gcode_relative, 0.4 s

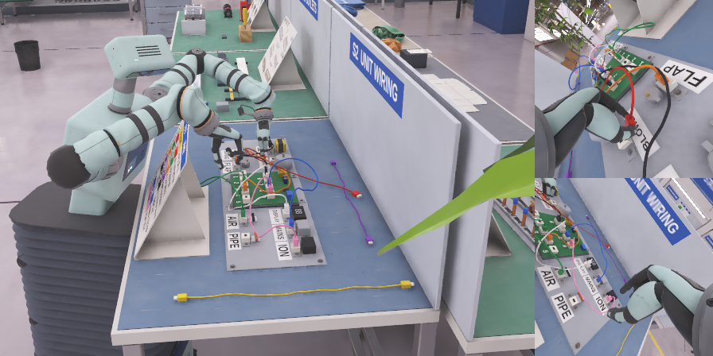R 483 -252 1054, 4 2 -100, 82 57 4, 19, tips 13 17 105, 13 61 105, 5 36 62. L 455 323 839, 0 0 -100, -27 96 0, 8, tips 12 -25 104, 13 -54 105, 6 -38 54. Base. Camera 824 -1625 1660, -16 89 -42, 99 17 -2

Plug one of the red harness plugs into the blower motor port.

T1 G91 G1 X0.0 Y0.0 Z0.0 A0.0 B0.0 C0.0 S18.5
T2 G91 G1 X3.9 Y1.6 Z-2.6 A0.0 B0.0 C-0.5 S0.0
